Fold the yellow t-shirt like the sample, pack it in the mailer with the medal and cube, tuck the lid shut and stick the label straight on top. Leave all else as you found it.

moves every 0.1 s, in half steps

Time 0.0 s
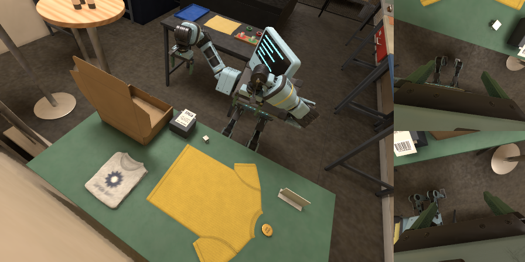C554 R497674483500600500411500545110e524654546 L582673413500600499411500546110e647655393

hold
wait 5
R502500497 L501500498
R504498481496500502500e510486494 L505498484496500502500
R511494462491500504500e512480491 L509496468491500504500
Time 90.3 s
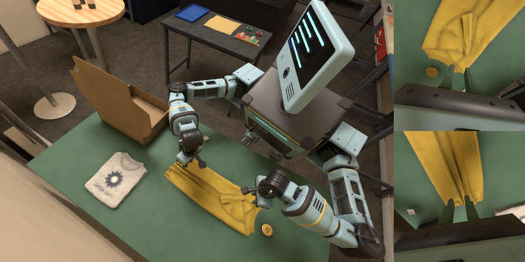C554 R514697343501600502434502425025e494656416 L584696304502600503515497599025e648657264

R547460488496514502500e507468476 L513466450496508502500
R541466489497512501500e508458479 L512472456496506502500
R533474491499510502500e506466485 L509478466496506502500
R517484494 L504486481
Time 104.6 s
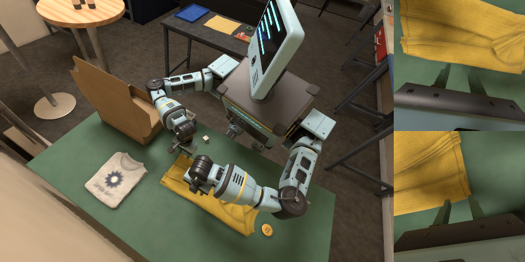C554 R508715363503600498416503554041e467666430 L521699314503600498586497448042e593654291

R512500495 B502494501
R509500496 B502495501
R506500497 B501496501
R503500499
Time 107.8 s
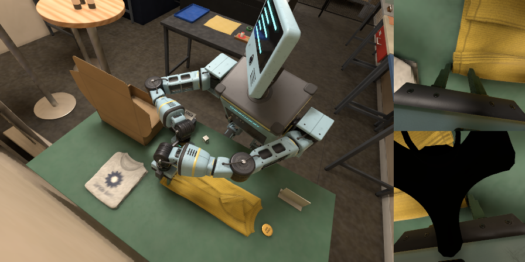C554 R504724365499599484415507552041e464672439 L484723332498599485585494448042e561663326

R500500500
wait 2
R500502500 L500502500
R500506500 L500504500
R500508500 L500506500
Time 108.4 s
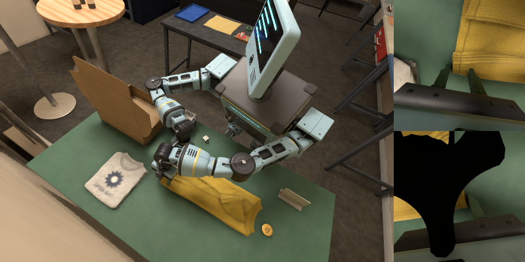C554 R504725365499599484415507552041e464672439 L485723332498599485585494448042e561664326

R500506500 L500506500
R500506500 L500504500
R500506500 L500504500
R500506500
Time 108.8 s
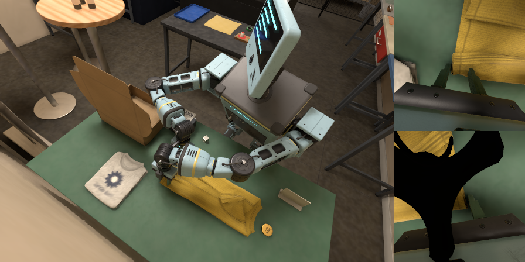C554 R504726365499599484415507552041e464673439 L485724332498599485585494448042e561664326

L498504499
R500506500
L500504500
L500504500
R500508500
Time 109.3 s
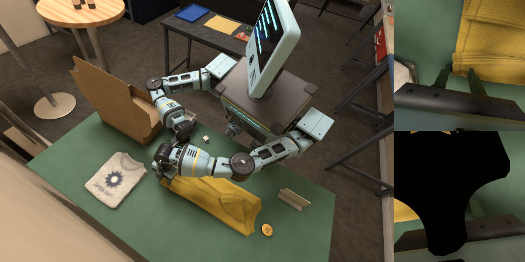C554 R504726365499599484415508552041e464673439 L485724332498599485585494448042e561665326

L498504499
R500506500 L498506499
hold
hold
R500506500500498500497 L501504498500500500497
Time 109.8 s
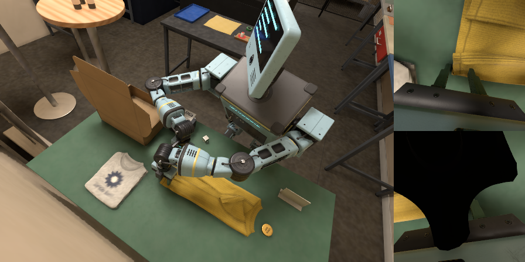C554 R504726365499599484415508552040e464673439 L484724332498599485585494448042e561665327

hold
R501506498502500501497 L501506498500500500494
R503506499502500501495 L501506498
R503508499502500501494 L502506497500500500494
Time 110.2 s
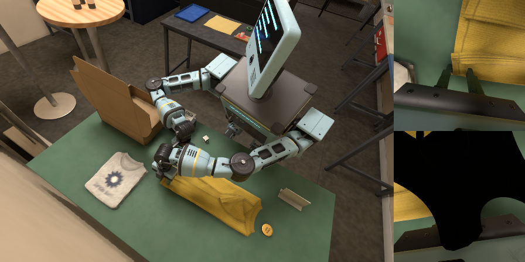C554 R505726365499599484414508551030e464673438 L485724332499599485585493448030e561665326

L504506498
R501506498500500500497 L504506498500500500497
R503506499
R503506499502500501496 L502506497502498501496
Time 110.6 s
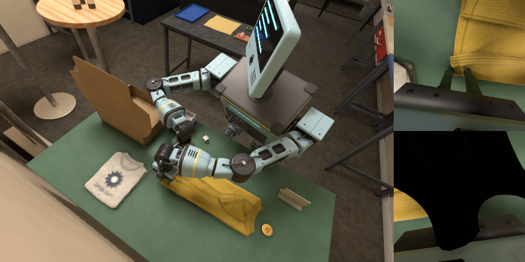C554 R505726364499599484414508551027e464673438 L485724332499599485585493448027e562665325

R503508499
R501508498502500501496 L502506497500500500497
R503506499 L504506498
R503506499500500500497 L504506498500500500495
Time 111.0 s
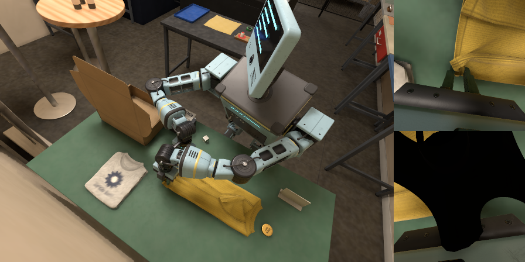C554 R506726364499599484414507551020e464673437 L486724331498599485586494449021e562665324

hold
R503508499502500501495 L502506497500500500496
R504506498 L502506497
R503506499500500500497 L502506497500500500496
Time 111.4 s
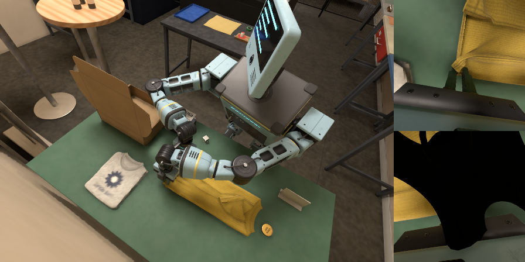C554 R507726363499599484414507551010e464673436 L487724331498599485586493449011e563665323

R503508499 L504506498
R503508499501500498497 L504506498500500500497
R504506498 L503506495
R504506498502500501497 L503506495500500500497
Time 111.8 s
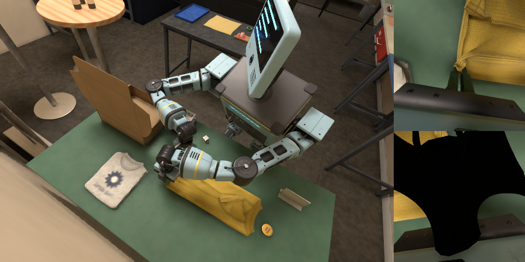C554 R507726363499599484415508551004e464673436 L487724331498599485585494448006e563665322

hold
R504508500 L503508495
R505506499 L505506496
L505506496
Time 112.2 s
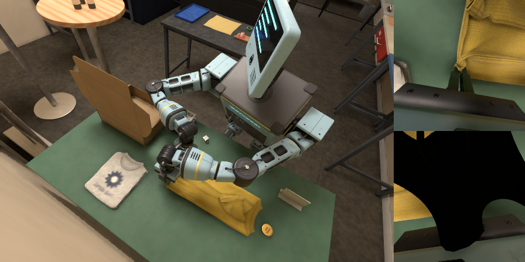C554 R508726363498599484414507551004e465674435 L488724330498599485585494448006e564665321

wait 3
R503508499
hold
hold
R506498497501500498500 L509496493
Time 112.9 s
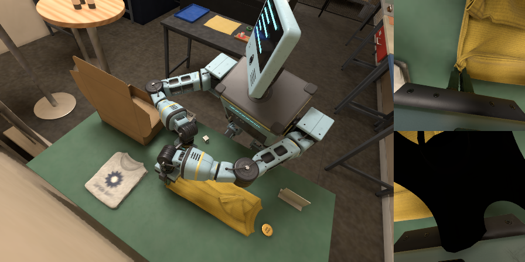C554 R508725363498599484414507551004e465674435 L488724330498599485585494448006e564665321

R514486492504500498500 L515486490501500498500
R519476488 L517478487
R520472489500500500500 L519472488
R520470489 L520468489
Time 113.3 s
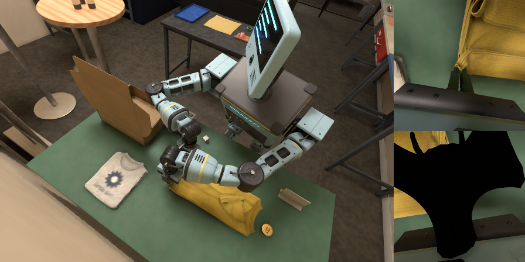C554 R512721360499599485414507551004e465672430 L492720328499599485585494448006e567663316

R520468489 L520468489
R524466486 L524466486
R525464485 L525464485
R528464484 L528464484
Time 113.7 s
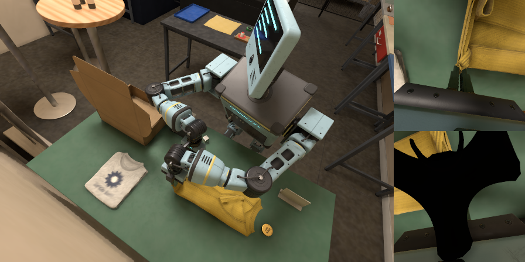C554 R517713357499599485415507551004e467669424 L498711324498599485585494448006e571659310

R529462482 L529464482
R532460481502500501500 L532460481
R534460481e516470454 L534460481502498501500e532474470
R538460478 L538460478
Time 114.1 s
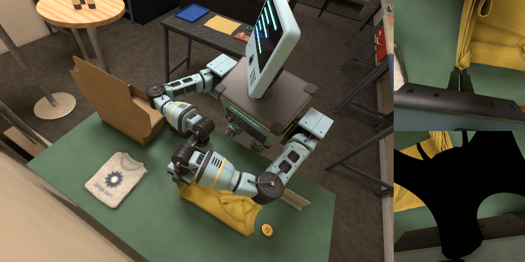C554 R524704353499599486414506551004e470664414 L505702320498599485586495449006e577655303

R541460478501500503500 L541460478
R542460476 L541460478502500501500
R543462474501498503500 L539460477502498504500
R543462474502498504500e529446454 L542464476
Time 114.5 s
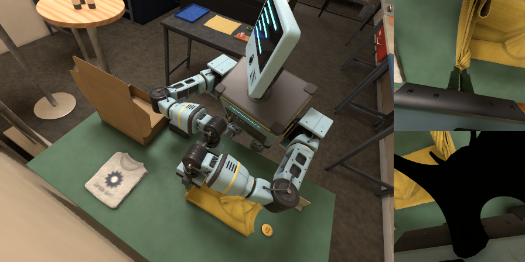C554 R534695348497599487414504551004e475658403 L514694315496599486586497450006e586651296

R542466476e530438460 L543466474502498501500
R539470477501498503500 L539470477502498504500
R538474478501498503500 L538474478
R535478479501500503500 L535480479502500501500
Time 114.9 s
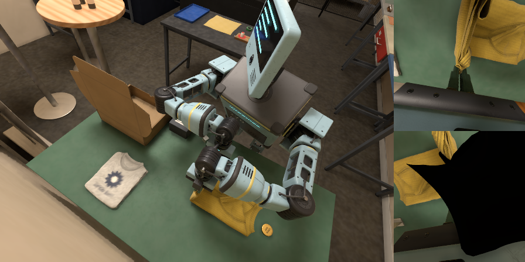C554 R542689343495599488413501550004e483648395 L523687310494599487587499450005e595649290

R534482481501500503500 L533482480503500502500
R531486483501500503500e531468474 L529486482502500504500
R527490486501500503500e527458481 L527490486
R524494486501500503500e525468485 L524494486501500503500
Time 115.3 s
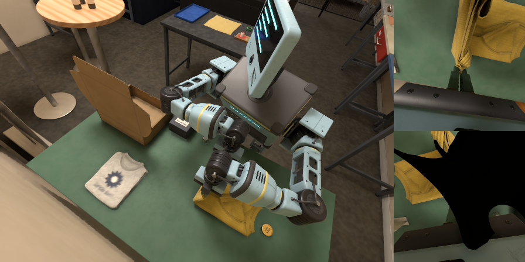C554 R549686339492599489413499550004e489642389 L529684306492599488587502450005e603648286

R521496487501500503500 L521496487
R519498488 L520500489502500501500
R518496490502500501500 L518494490
R517500491502500501500 L517500491502500501500
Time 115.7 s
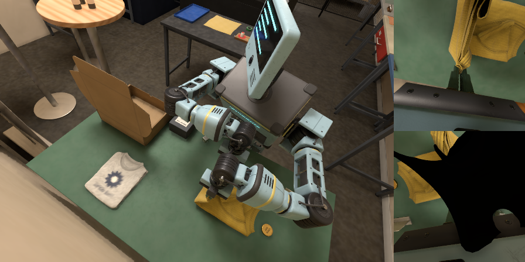C554 R553686337491599490413497550004e494640385 L533684304490599489587503450005e608649284

R517500491501500503500 L514500492e523498493
R514500492 L514502492501500503500e519494495
R511502493 L513500494e516498496
R507502495
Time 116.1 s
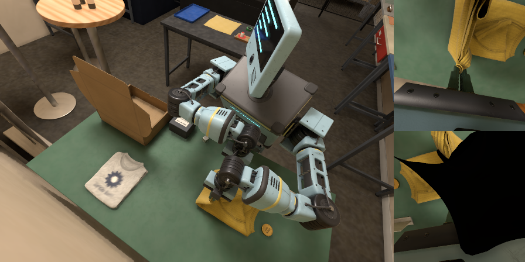C554 R556686335490599490413496550004e497639383 L536684302489599490587504450005e613648283

hold
L500500500
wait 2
R499500502502500501500 L498500499
R494500503 L494500503 B500501501
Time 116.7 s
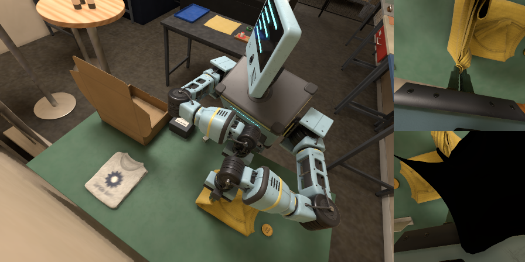C554 R556686335490599490413496550004e498639383 L536684302489599490587504450005e613649283

R490500506500502500500 L486500508 B499503504
R482500510500504500500 L480500511500502500500 B499505507
R479500513500504500500 L475500515500504500500 B498507509
R472500516500504500500 L466500519500506500500 B498509511
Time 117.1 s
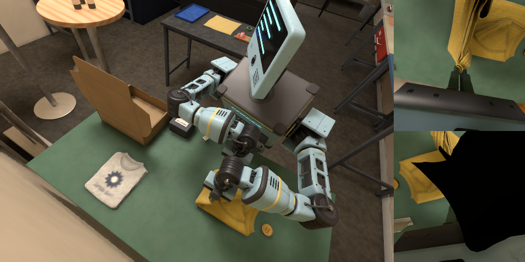C554 R556686335490599490414496550004e497639382 L536684302490599490587504450005e612648283

R465500521500506500500 L458500524502506501500 B497510513
R461500523502506501500 L453500528501506503500 B497511515
R457498526502506501500 L450500531499506502500 B497513517
R453498528500508500500 L444500532499508502500 B496514519
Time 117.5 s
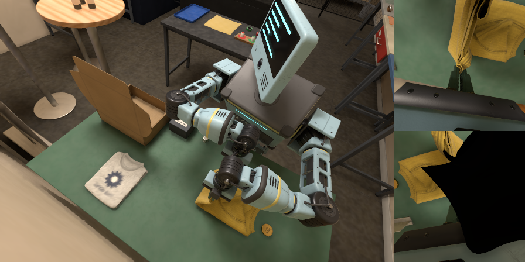C554 R555686335490599490413496550004e496640380 L535684303489599490587505450005e613648285

R451500529500508500500 L441500533500508500500 B496515519
R450500531500508500500 L439500536500508500500e440488532 B496515520
R449500532500508500500 L438500538499508502500 B496515521
R449500532502510501500 L440500535499508502500 B496515521
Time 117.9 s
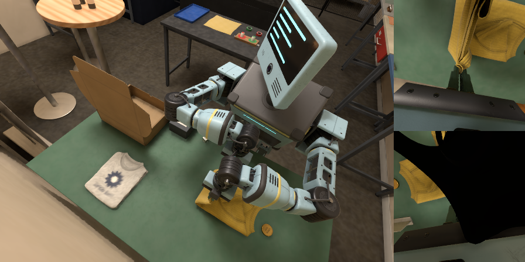C554 R555686335490599490413496550004e494641379 L535685303489599490586504450005e614647289

R451500529502508501500 L442498536499508502500 B496515519
R452500527500508500500 L443498534500508500500 B496514518
R456500528500508500500 L447500531500506500500 B497513517
R459500527500506500500e471500538 L451500529499506502500 B497512516
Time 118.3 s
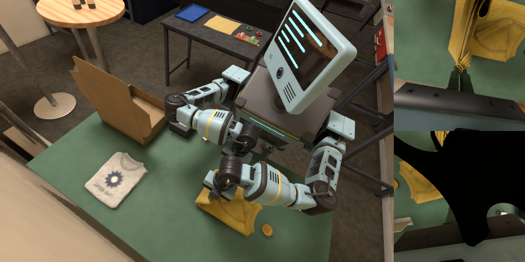C554 R555686335490599490414496551004e494643379 L535684303489599490586504450005e615646294

R465500521502506501500e473498535 L456500523499506502500 B497511515
R469500517502506501500e478498529 L465500521500506500500 B497510513
R475500515500504500500 L470500520500504500500 B498508510
R481500512500502500500 L476500514 B499506507
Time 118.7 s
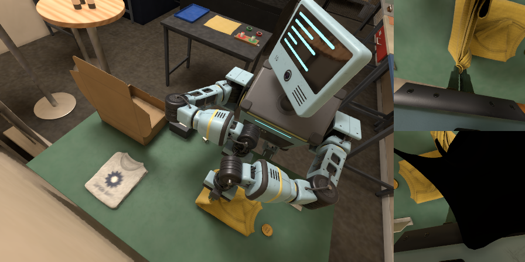C554 R555686335489599491414496550004e495642379 L535684303489599490586505450005e616645298

R486500508500502500500 L483500509500502500500 B499504505
R492500502
hold
hold
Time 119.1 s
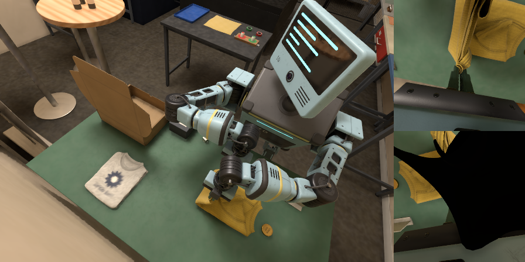C554 R555686335489599490414496550004e495643379 L535684303489599490586505450005e616645300

R500500500 L498500499
hold
L500500500
hold
hold
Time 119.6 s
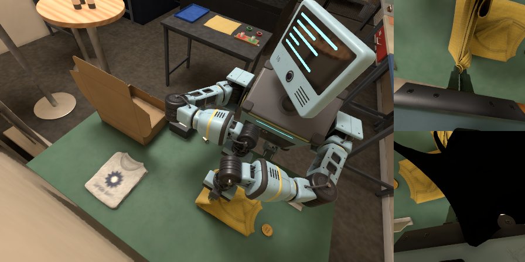C554 R555686336489599490414496550004e495643379 L535684303489599490586504450005e616645300

R507504495501500503500 L507504495501500503500
R517508491500498504500e517482482 L517508491502500504500
R521510487501500505500e522474478 L523512488504500505500
R522512485503500506500e521480475 L524512486504500505500
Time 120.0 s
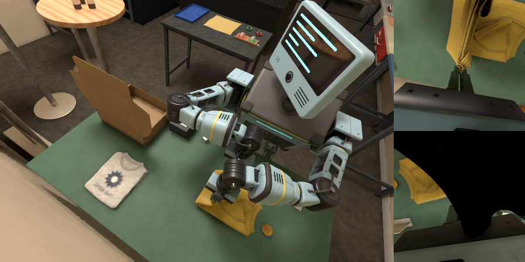C554 R558687334486599491414493550004e498640376 L538686301487599492586507450005e620647296

R525512485502500504500 L524512486504500505500
R527514486502500504500 L527516486504500505500
R527516486503500506500 L530516485504500505500
R528518484502500508500 L531516483506500506500
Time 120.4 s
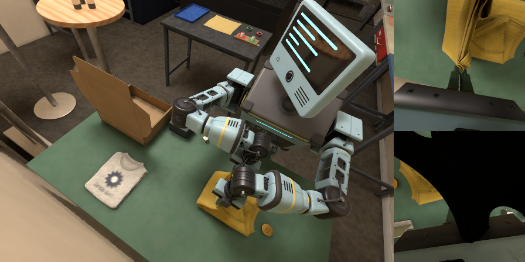C554 R563690331484598493414489550004e504639369 L543688298483598494586511450005e628651290

R529518482503500506500 L531520483506500506500
R532518481503500506500 L531520483506500506500
R531522483505500507500 L531520483506500506500
R531524483504500509500e543498467 L531522483505500507500
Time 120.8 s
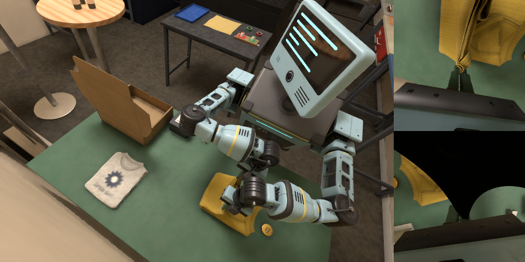C554 R570695327477597496415482549004e512640361 L551693294479598499585518451005e637656285

R530524480504500509500e545486471 L531526483505500507500
R530524480502500508500e548482473 L531528483505500507500
R529528482503500506500e546496473 L531530483507500509500
R528528484505500507500e543506474 L528526484507500509500
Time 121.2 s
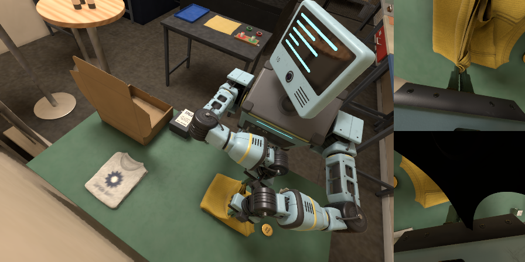C554 R577700323471596499416475549004e523638355 L557699290473596502584525452005e648661282

R527530486505500507500e543514474 L527530486505500507500
R525530485502500508500e545516475 L525530485505500507500
R522528485502500508500e540514479 L524530486505500507500
R522528485503500506500e539514481 L524530486505500507500
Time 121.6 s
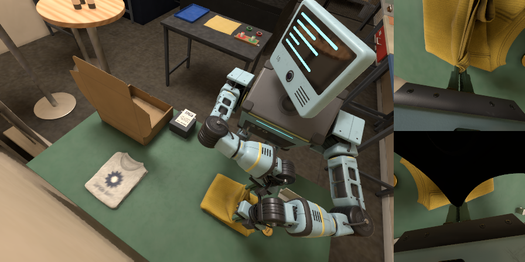C554 R582707319465594502418469548004e532641349 L563705287467594506582531453005e657667280

R521528487503500506500 L521528487503502506500
R520528489503500506500 L521528487503500506500
R519526488503500506500 L518526490503500506500
R518524490503500506500 L518524490504500505500
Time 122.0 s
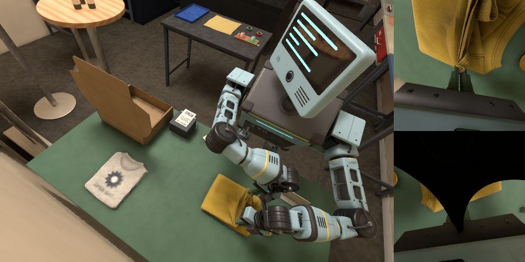C554 R587713317461592504420464547004e540645346 L567711284463592508580537453005e664672280

R517522491501498505500 L515522490504500505500
R512518491501498505500 L514520492503500506500
R507510495
R503504499 L504504498
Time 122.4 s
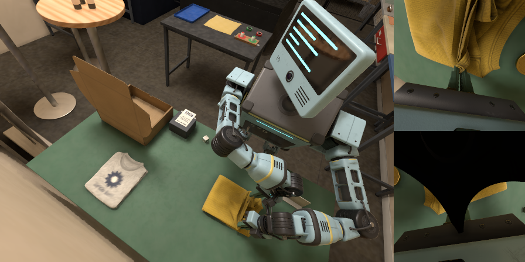C554 R590717315458590505421460546004e545647344 L570715283460591511579540454005e669675280

hold
hold
hold
hold
hold
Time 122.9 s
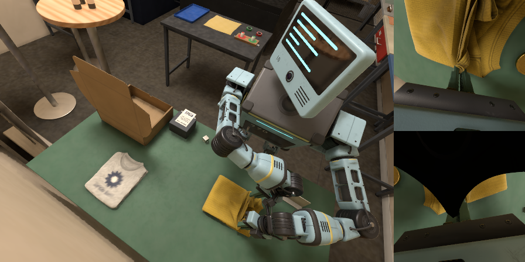C554 R590717315458590505421460546004e545647344 L570715283460591510579540454005e669675280

R503504499499502495500 L503504499499500495500
R506508497497502489500 L505508496495500488500
R509510496495500488500 L506508494495502485500
R508510498494500487515 L507510495495502488515
